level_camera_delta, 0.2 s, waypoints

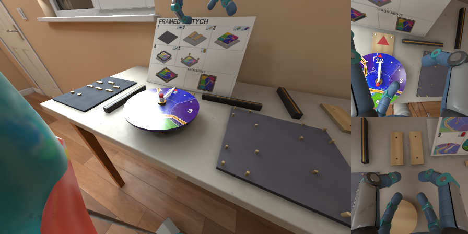R 501 54 114, 32 78 55, 36 44 -83, 40, tips 0 -27 123, 27 0 123, 0 27 123, -27 0 123. L 61 -12 380, 33 91 25, 80 -41 43, 50, tips 0 32 112, 96 0 109, 0 -32 112, -96 0 109. Base. Head 42 39. Camera 1099, 0 63 78, 100 0 0

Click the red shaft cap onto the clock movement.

R500500500500500500499t500500500i500500500m500500500r500500500 L528496519519523496501t500500500i500500500m500500500r500500500 E499500
